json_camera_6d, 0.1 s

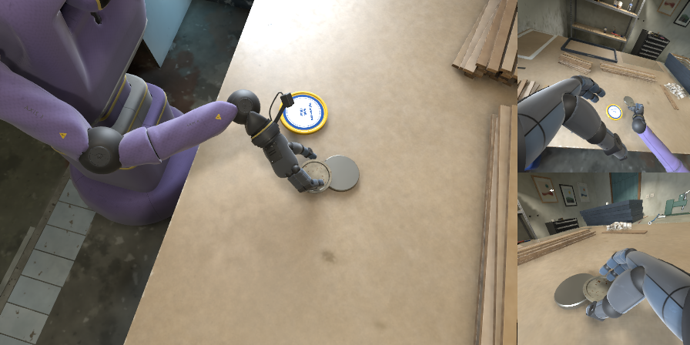R 118 -7 817, 77 27 58, 4 88 -47, 55, tips 16 5 106, 26 76 107, 7 76 107. L -57 -492 621, -13 95 29, -97 -7 -22, 83, tips 17 11 104, 26 -92 107, 7 -92 107. Camera 776, 0 -38 -92
{"right": {"position": [0.118, -0.007, 0.817], "rotation": [0.637, -0.388, -0.666, 0.042, 0.880, -0.473], "gripper": 0.055, "thumb": [0.016, 0.005, 0.106], "index": [0.026, 0.076, 0.107], "middle": [0.007, 0.076, 0.107]}, "left": {"position": [-0.057, -0.492, 0.621], "rotation": [0.191, 0.310, -0.931, -0.972, -0.069, -0.223], "gripper": 0.083, "thumb": [0.017, 0.011, 0.104], "index": [0.026, -0.092, 0.107], "middle": [0.007, -0.092, 0.107]}}

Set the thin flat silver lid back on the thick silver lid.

{"right": {"position": [0.119, -0.016, 0.820], "rotation": [0.643, -0.290, -0.709, -0.126, 0.873, -0.472], "gripper": 0.056, "thumb": [0.017, 0.005, 0.106], "index": [0.026, 0.077, 0.107], "middle": [0.007, 0.076, 0.107]}, "left": {"position": [-0.057, -0.492, 0.621], "rotation": [0.191, 0.311, -0.931, -0.972, -0.070, -0.222], "gripper": 0.083, "thumb": [0.017, 0.011, 0.104], "index": [0.026, -0.092, 0.107], "middle": [0.007, -0.092, 0.107]}}
